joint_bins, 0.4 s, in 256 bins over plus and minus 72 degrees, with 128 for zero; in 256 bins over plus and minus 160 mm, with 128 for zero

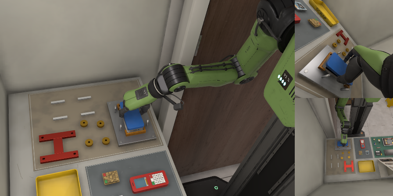R joints -17 21 126 -70 8, 394 -274 871, 4 -25 -97, 100 1 4, 35, tips 15 12 125, 16 80 125, 6 45 63, -10 43 55. Torso joints 773. Base. Camera 619 355 1706, -27 -61 -74, -95 28 11

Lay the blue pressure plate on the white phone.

127 128 125 134 129 53 128 128 128 128 128 128 128 128 128 128 128 128 128 128 128 128
